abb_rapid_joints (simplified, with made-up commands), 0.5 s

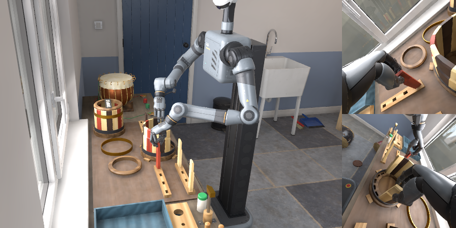R joints 12 53 -53 124 49 -48 -14, 389 -76 190, -1 1 -100, 31 95 0, 26, tips 17 26 123, 25 68 124, 6 68 124, -13 40 64. L joints -9 30 -31 114 -2 -60 39, 470 195 178, 0 0 -100, -100 2 0, 5, tips 17 -34 123, 24 -57 123, 6 -55 125, -13 -42 56. Torso joints 837. Base. Camera 794 1618 980, -24 -89 -40, -97 25 3
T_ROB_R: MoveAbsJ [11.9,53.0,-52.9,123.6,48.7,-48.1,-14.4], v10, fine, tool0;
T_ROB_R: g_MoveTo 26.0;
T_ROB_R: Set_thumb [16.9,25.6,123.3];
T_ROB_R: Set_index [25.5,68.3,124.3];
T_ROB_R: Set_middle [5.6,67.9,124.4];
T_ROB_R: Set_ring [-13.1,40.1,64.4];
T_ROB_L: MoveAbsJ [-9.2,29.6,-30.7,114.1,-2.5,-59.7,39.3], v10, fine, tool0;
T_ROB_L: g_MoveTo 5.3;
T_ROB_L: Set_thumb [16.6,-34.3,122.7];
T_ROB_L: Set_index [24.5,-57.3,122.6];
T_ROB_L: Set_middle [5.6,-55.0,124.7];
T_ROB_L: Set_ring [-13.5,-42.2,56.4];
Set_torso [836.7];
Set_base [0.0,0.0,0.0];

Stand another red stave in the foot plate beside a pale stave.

T_ROB_R: MoveAbsJ [11.9,53.4,-52.6,124.6,48.7,-48.6,-13.9], v20, fine, tool0;
T_ROB_R: g_MoveTo 26.6;
T_ROB_R: Set_thumb [16.8,24.7,123.3];
T_ROB_R: Set_index [25.9,69.0,124.2];
T_ROB_R: Set_middle [5.6,68.0,124.3];
T_ROB_R: Set_ring [-13.3,40.4,66.0];
T_ROB_L: MoveAbsJ [-8.9,30.5,-29.6,119.4,-0.8,-64.8,38.6], v80, fine, tool0;
T_ROB_L: g_MoveTo 0.0;
T_ROB_L: Set_thumb [21.6,-66.8,106.3];
T_ROB_L: Set_index [23.5,-44.6,117.4];
T_ROB_L: Set_middle [5.6,-34.6,112.0];
T_ROB_L: Set_ring [-13.4,-42.2,56.3];
